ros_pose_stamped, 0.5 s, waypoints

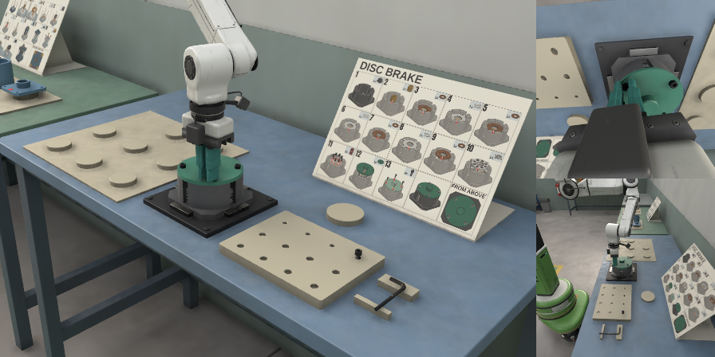R 607 -194 97, 0 0 -100, -12 99 0, 12. Base. Camera -156 -1061 641, 66 61 -43, 69 -73 3
pose: {position: {x: 0.6073, y: -0.1943, z: 0.0967}, orientation: {x: -0.059, y: 0.998, z: -0.001, w: 0.000}}
gripper: {position: 0.0122}
base: {forward: 0.0000, left: 0.0000, turn_left: 0.000}

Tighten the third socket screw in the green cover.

pose: {position: {x: 0.6077, y: -0.1941, z: 0.0953}, orientation: {x: 0.258, y: 0.966, z: 0.000, w: 0.000}}
gripper: {position: 0.0005}
base: {forward: 0.0000, left: -0.0001, turn_left: 0.000}
